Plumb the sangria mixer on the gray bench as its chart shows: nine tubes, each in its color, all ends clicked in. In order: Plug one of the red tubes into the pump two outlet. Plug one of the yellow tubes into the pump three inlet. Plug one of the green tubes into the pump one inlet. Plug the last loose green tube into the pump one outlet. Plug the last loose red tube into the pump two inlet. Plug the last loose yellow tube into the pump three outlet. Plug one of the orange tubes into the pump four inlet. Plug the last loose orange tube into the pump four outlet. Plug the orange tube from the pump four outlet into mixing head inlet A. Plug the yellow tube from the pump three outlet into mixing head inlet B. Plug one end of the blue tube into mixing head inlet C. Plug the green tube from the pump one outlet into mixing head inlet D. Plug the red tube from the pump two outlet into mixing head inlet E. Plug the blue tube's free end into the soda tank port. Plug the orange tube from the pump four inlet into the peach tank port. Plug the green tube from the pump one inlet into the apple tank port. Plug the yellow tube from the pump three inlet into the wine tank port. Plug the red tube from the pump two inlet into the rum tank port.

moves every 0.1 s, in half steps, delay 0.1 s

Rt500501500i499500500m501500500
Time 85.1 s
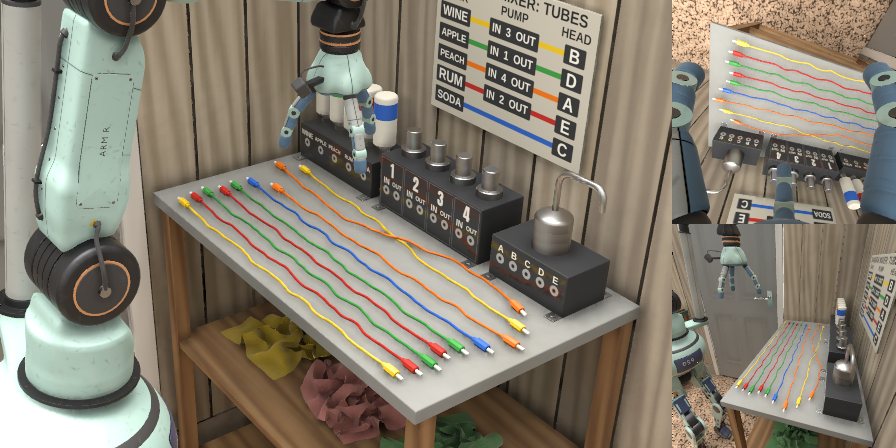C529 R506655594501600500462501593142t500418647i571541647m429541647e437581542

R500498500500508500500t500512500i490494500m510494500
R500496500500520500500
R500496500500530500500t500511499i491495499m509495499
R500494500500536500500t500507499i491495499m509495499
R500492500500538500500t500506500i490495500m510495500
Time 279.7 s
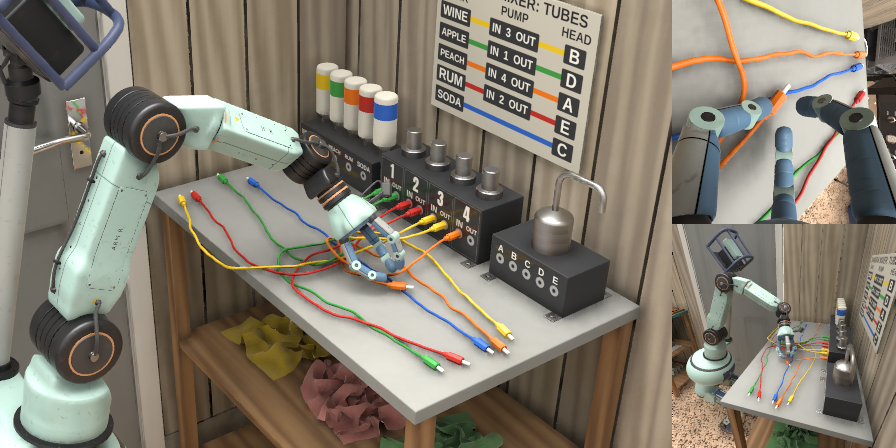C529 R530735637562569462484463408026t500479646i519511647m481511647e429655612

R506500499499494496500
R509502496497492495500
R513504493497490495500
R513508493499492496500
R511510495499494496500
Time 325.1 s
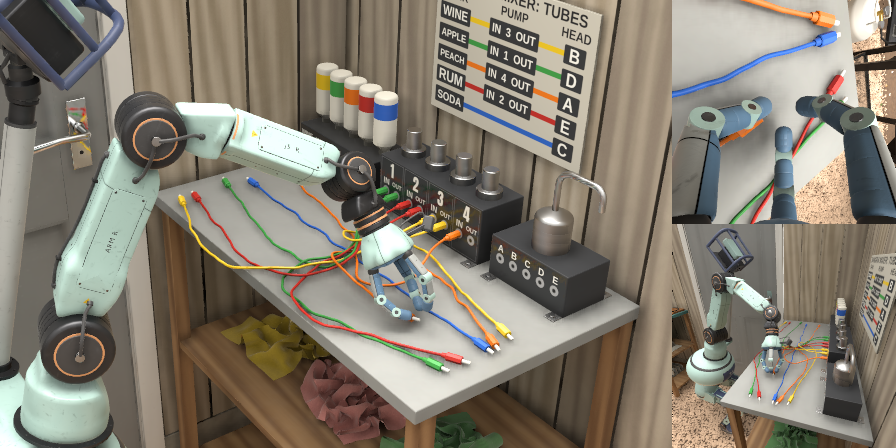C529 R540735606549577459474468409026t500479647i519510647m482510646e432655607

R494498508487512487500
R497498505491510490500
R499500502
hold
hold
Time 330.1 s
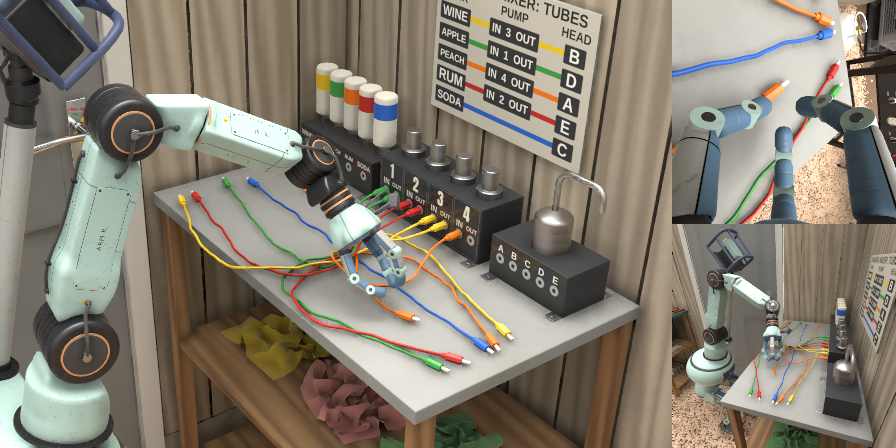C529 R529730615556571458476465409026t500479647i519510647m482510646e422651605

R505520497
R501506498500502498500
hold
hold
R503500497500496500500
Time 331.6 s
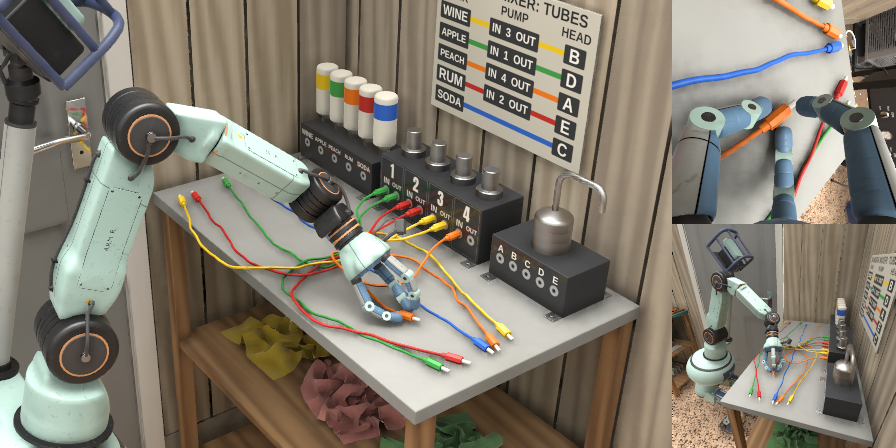C529 R536740612563565458479462410026t500479647i519510647m482510646e428654608

hold
Rt500499500
hold
Rt500504500i495498500m504498500
Rm508496501
Ri495498500m505497501
Rt500504500i495497500m504498500
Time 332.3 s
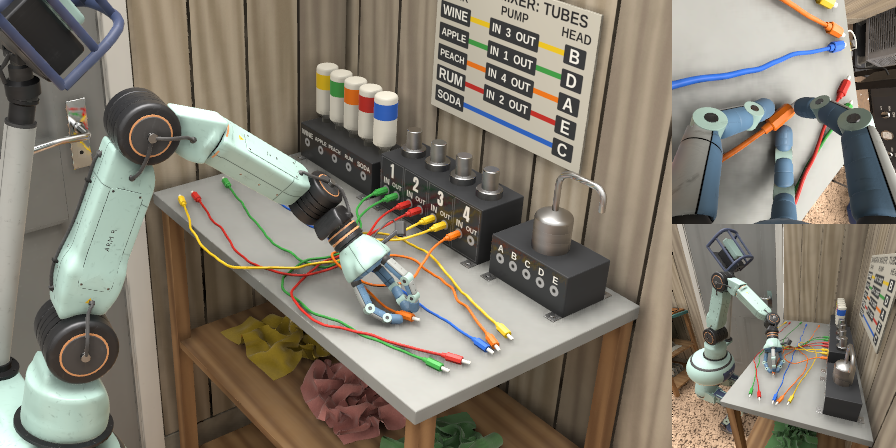C529 R536741612564565458479462410020t500482646i516509647m484509647e429654608

Rt500501500i499499500
Rt500504498i495497497m506496496
Rt500507497i492495495m510493494
Rt500504497i496498497m506495496
Rt500503499i500500499m502496499
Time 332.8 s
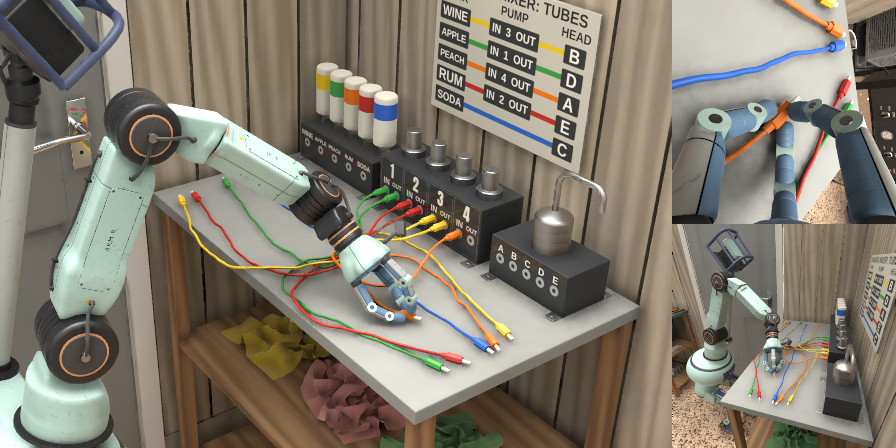C529 R536741612563565458479462410011t500484646i509506645m489508646e429654608

R500502500t500504498m502495498
R500504500t500505498i500500501m503494498
R500504500t500504499i500500501m501495499
R500504500t500504498i499499500m502494498
R500506500t500504498i498499499m504493497
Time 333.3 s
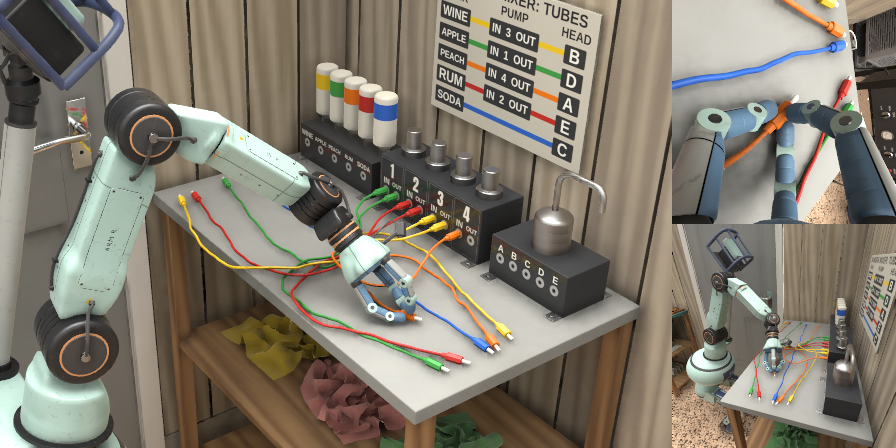C529 R536742612564565458479462410010t500485646i509505644m489508646e429654608

Rt500505498i497498498m506492496
R500504498t500506497i496498497m507492495
R500500498i496497497m508491494
R500492498t500507497i496498498m508490494
R500482500i497499499
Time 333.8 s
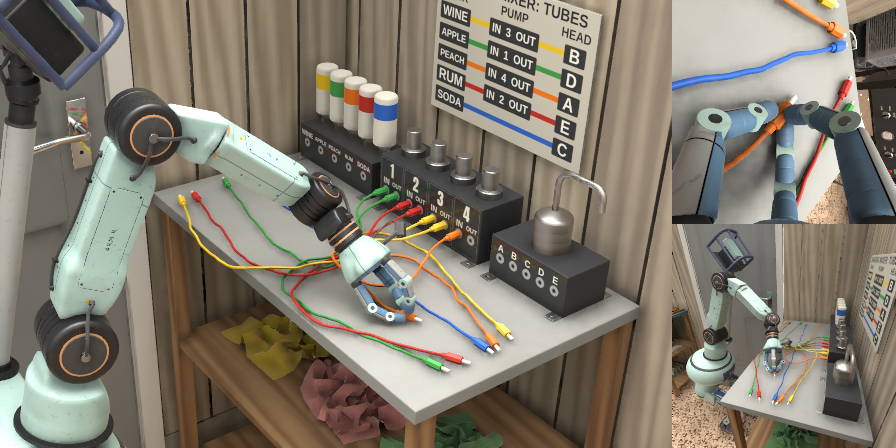C529 R536742612564565458479462410008t500485646i507504643m489508646e429654608

R500470500t500505498i501501501m503493497
R500464500m503493497
R500468500m503492497
R500478500t500506497
R500488500t500505498i502501501m502494498
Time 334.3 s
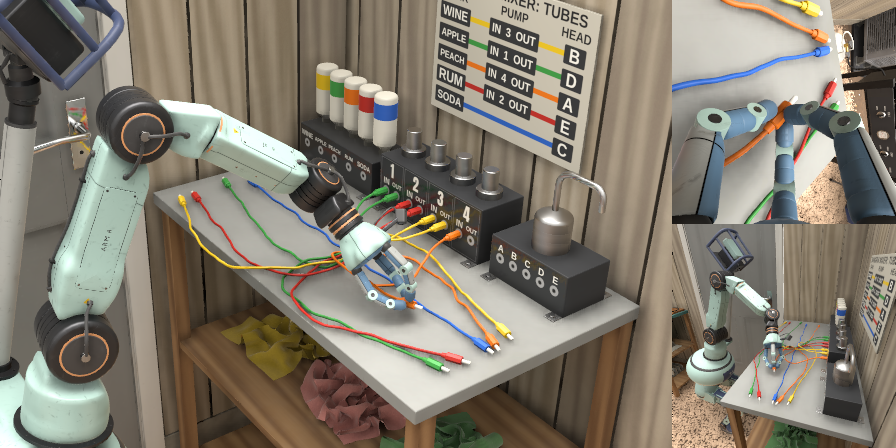C529 R536734612563565458479462410009t500484646i508504643m489507646e426653607

R500496500t500504499i503501502m502496499
Rt500504498
Ri501500500
Ri499500499
R500496500500498500500
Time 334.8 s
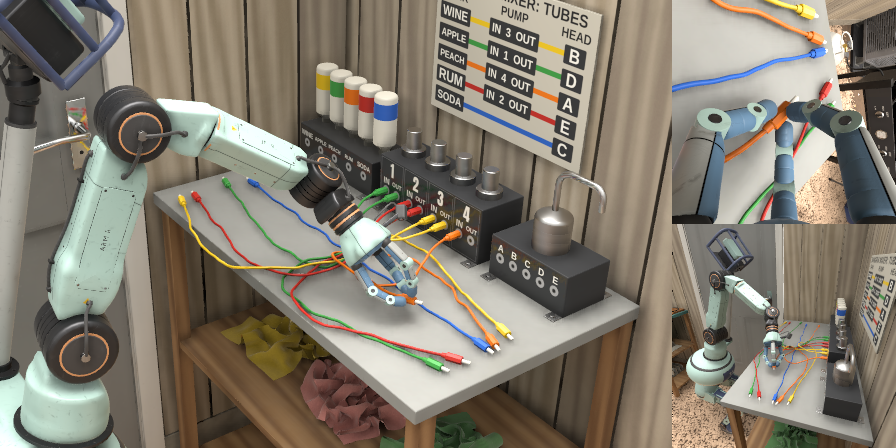C529 R536733612563565458479462410012t500484646i510505645m488507647e425652606

R503478503500492502500
R504460507503486503500
R509454514503480505500
R515458521504474507500
R519462530504466509500
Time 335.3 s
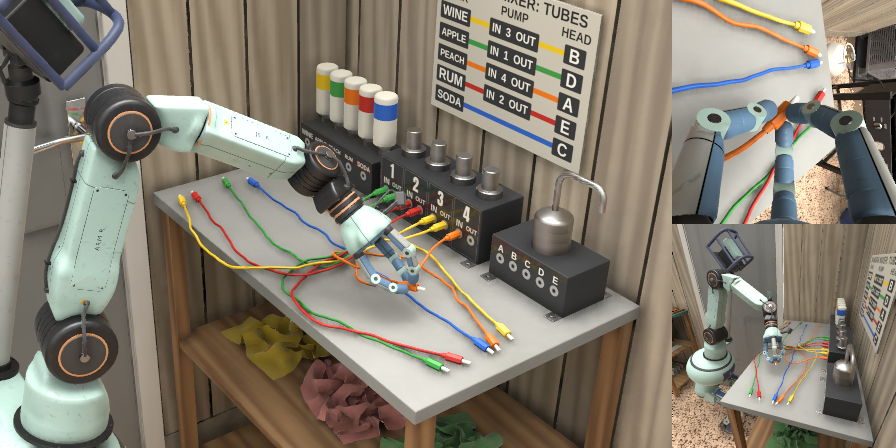C529 R537727613565566463486463408011t500484646i509505644m488507647e422651605

R520470532505464511500
R520478534504464509500
R521484538504464509500m503495498
R521490538502464508500
R521494538502462508500t500505498i499499500m504494497
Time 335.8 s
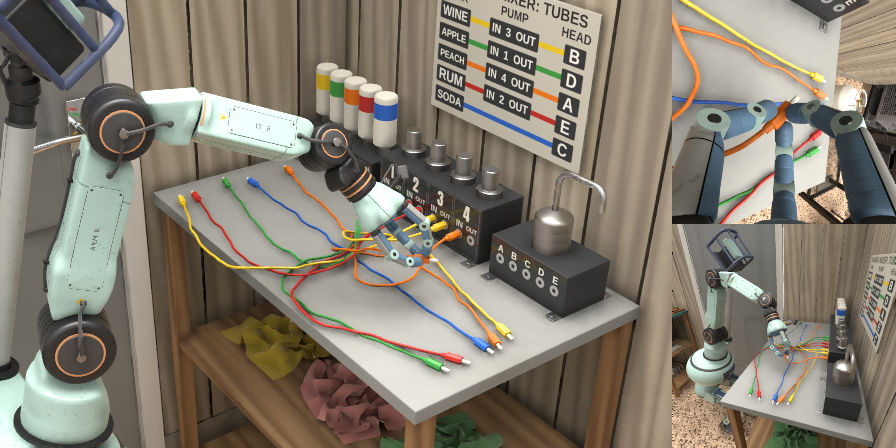C529 R543719623566574489522466408011t500484646i509505644m488507647e421651604

R522498540501462506500i498499499m505493497
R522502540501462504500i499500500m504494497
R520508541500462500500i498499499
R520512543500460498500i501500500
R518520543501462498500i499499500m504494497
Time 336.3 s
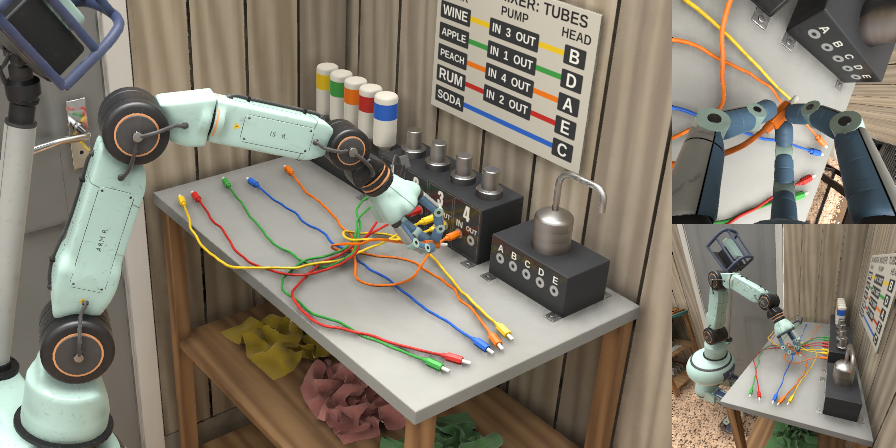C529 R548719635563577512553468422010t500484646i508505644m488507646e427653605

R521524545503462495500t500507497i498498499m505493496
R523528544503464493500i497498498m506493496
R524534544504466493500t500508496i496498497m507492495
R529538545504470493500t500509496
R532536540504476493500i498499499
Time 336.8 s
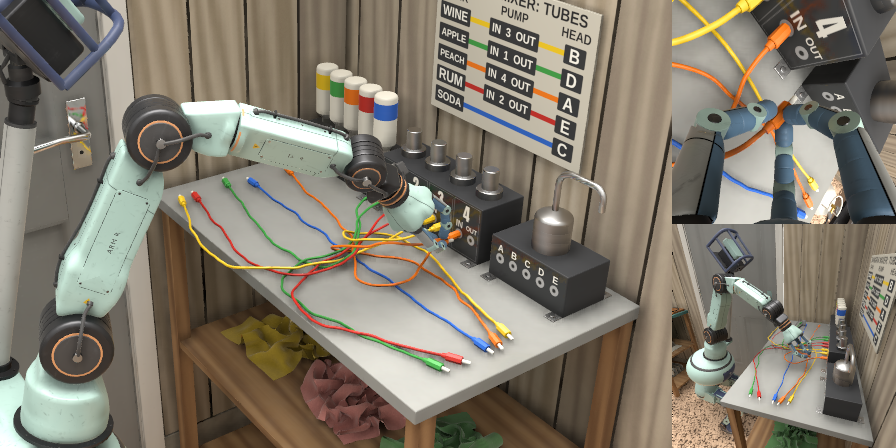C529 R554726647558574534575466443008t500484646i507504643m489507646e436657607

R528530533503484497500m507491495
R523520521
R512510509t500507497i500500501m505492496
R503502503501498498500t500506497i502501501m503493497
hold
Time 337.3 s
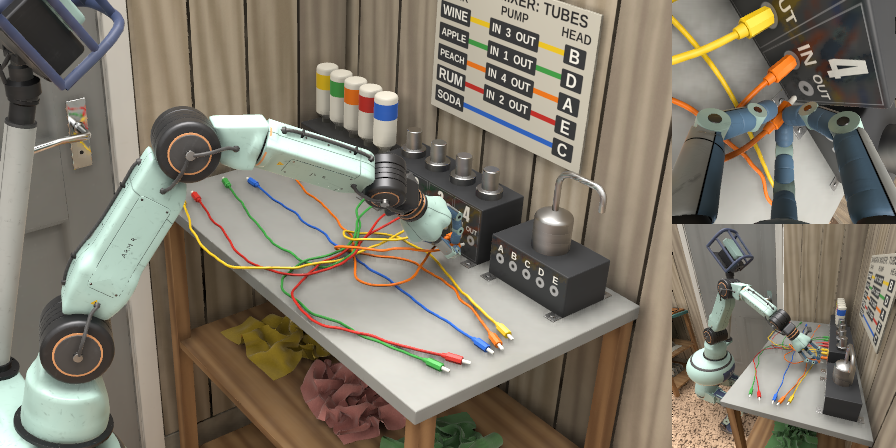C529 R561733655556572542581466452008t500484646i506504642m489507646e445662609

R500500500500500500500
Rt500505498i502500501m503494498
Rt500504498i502501501m502496498
Ri501501501
hold
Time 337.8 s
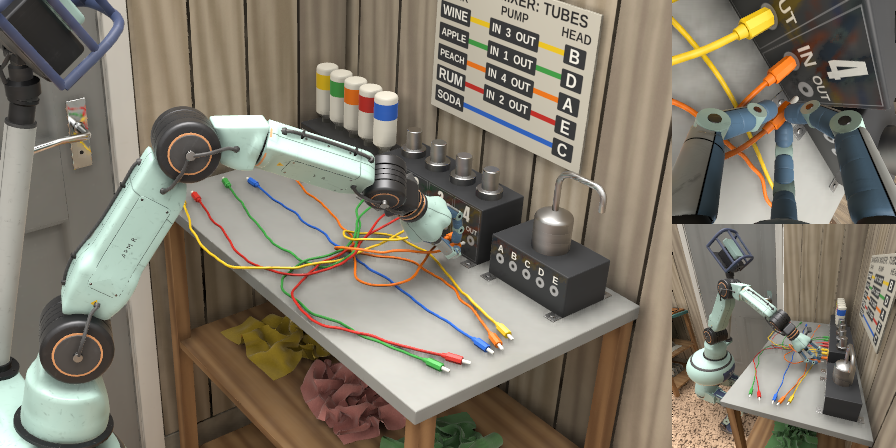C529 R561733655556571542581465452010t500484646i509505644m488507646e445662609

hold
hold
hold
hold
R510500506
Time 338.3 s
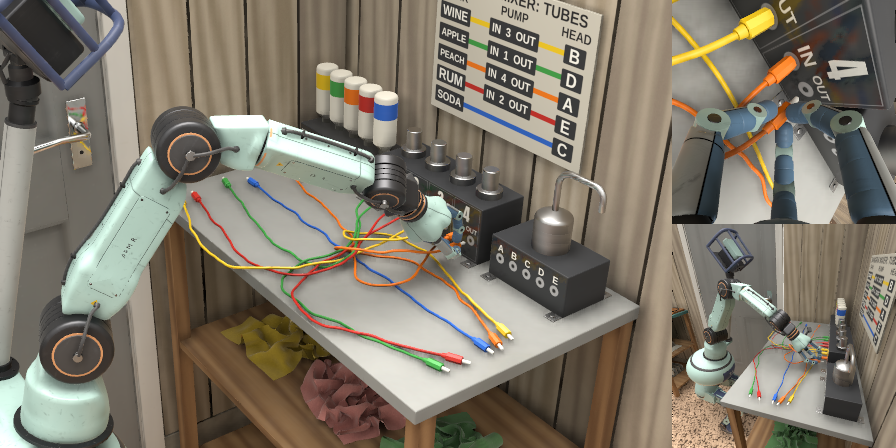C529 R561733655556571542581465452011t500484646i509505644m487507646e445662609

R517500512502500500500
R519502510510500506500
R515500505520500514500
R513500501524500515500
R509500502520500514500
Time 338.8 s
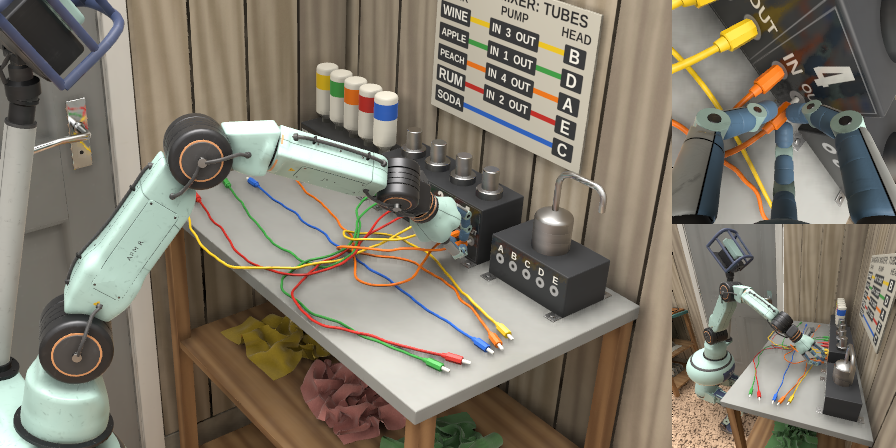C529 R564733657552571547582473450011t500484646i509505644m487507646e450665609

R505500505500500500500
R503500505480500486500i499499499m504495498
R500500508470500478500t500505498i498499499m506495497
R500500508468500477500t500506497i497498498m508495496
R499500506468500477500t500507497i496498498m509494496
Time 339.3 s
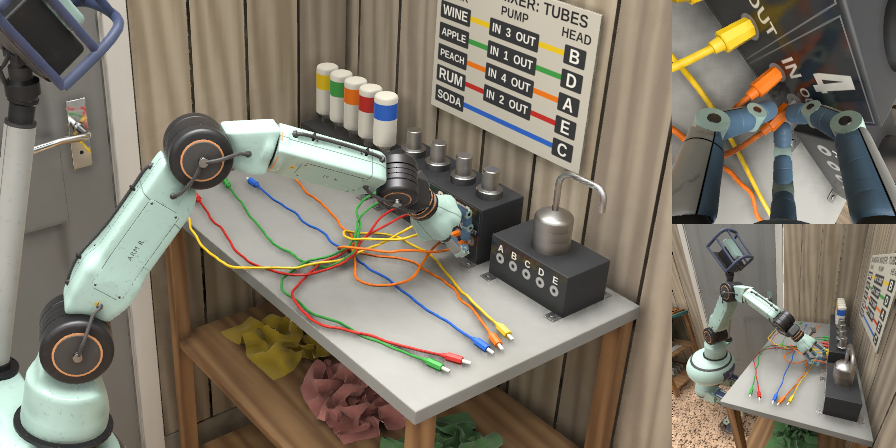C529 R566733658556571542581465452011t500484646i508505644m487506646e450665610

R501502506473500480500t500508497i496497498m510494496
R503500505493500496500i495497497m510494495
R507500503517500510500
R508500500524500515500t500508496
R508500500517500512500i497499499
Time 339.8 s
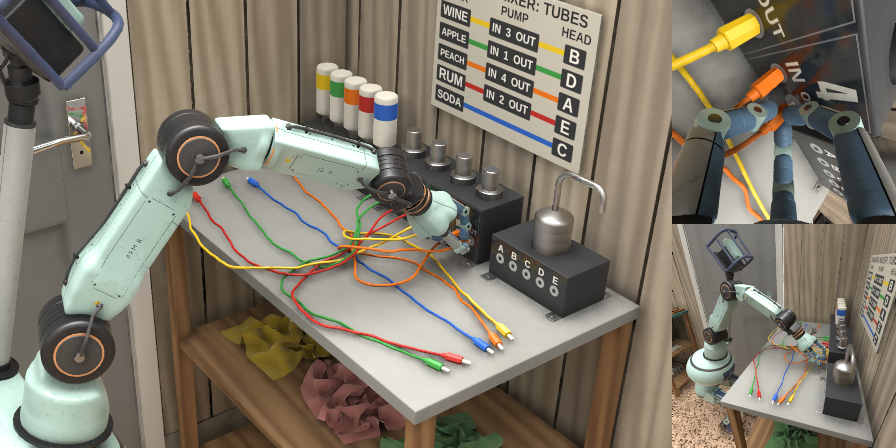C529 R566733659560571536578456456009t500484646i507504643m487506646e448664612

R504500501510500506500
R502502501
hold
hold
R500502500t500504498i499499499m505496497
R498500499t500501500i499500500m501500500
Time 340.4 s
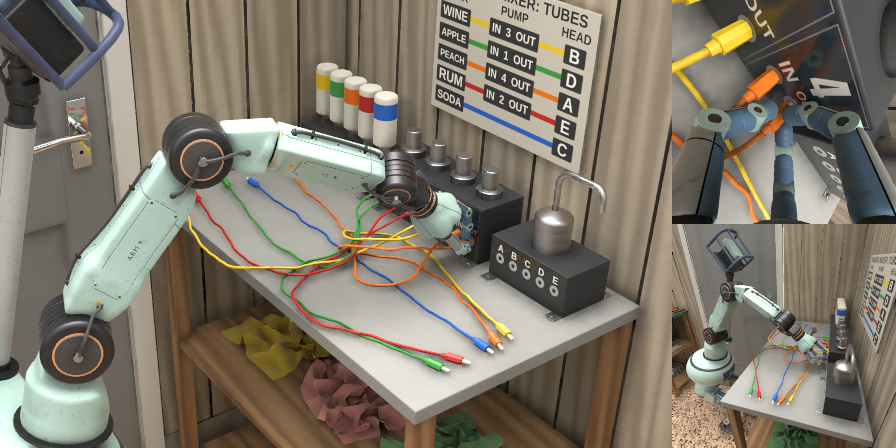C529 R566732659557571542580465452008t500485646i506504643m488507646e449665611

R495500497t500498500i502501500m498501500
R493500496
R486500491502502500500i502501500
R481500488503504497500
R480500486503506495500
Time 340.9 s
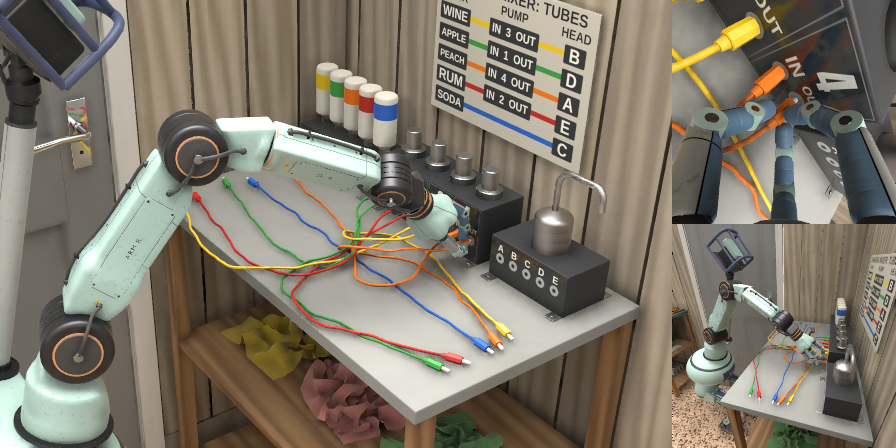C529 R564732657557570542580465451012t500483646i508505643m486508646e448664610

R483500488t500501500i503502501m499501500
R488500493t500500501i505503502m498501500
Rt500499501i506503503
Ri505503503
hold
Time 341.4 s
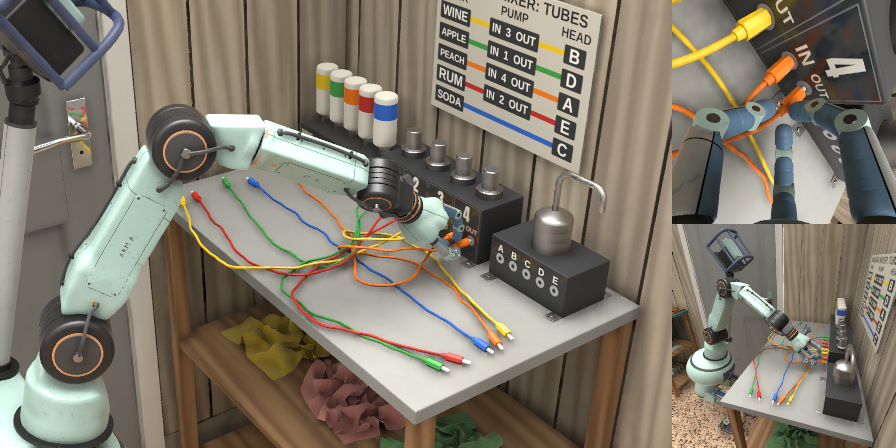C529 R561732655560569542578464449017t500482646i513507645m485509646e443661609

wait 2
Rt500505500i496498500m504498500
hold
Rt500505500
Rt500505500i496498500m504498500
Rt500505500i496498500m504498500
